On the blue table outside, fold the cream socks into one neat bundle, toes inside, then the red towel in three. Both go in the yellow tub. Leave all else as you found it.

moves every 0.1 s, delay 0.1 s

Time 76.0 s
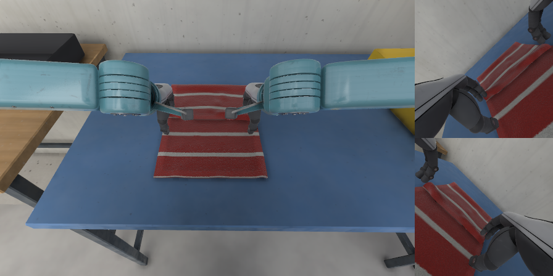C550 R528587333499599511500489599052t515514625i521580625m504580625e600531290 L475587333500599511500511401051t515487624i521420625m504420625e403533291 E500550

R503494448496501499500e504490496 L498494448496500500500
R502498449496501499500 L499498449496500500500
R502505454496500500500 L499504454496500501500
R501516471 L499516471
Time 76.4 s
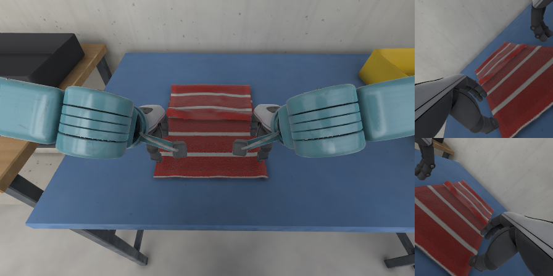C550 R529586311500600506500494600052t515514625i521580625m504580625e602529288 L474586311500600506500506400051t515487624i521420625m504420625e401532290 E500550

R501523488 L500523489
R500516498 L500517498499500500500
R500506500 L500506499
hold
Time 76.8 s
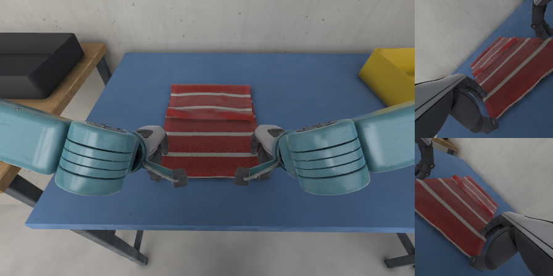C550 R529592308500600505500495600052t515514625i521580625m504580625e601533289 L474592308500600505500505400051t515487624i521420625m504420625e402536291 E500550

hold
R498509498499500499500t500503500i500497500m500497500 L500509498t500496500i500502500m500503500
R497517496t500506500i500495500m500495500 L500517496499499499500t500494500i500505500m500505500e501508501
R498518497i500495500m500495500 L499518496t500494500m500505500
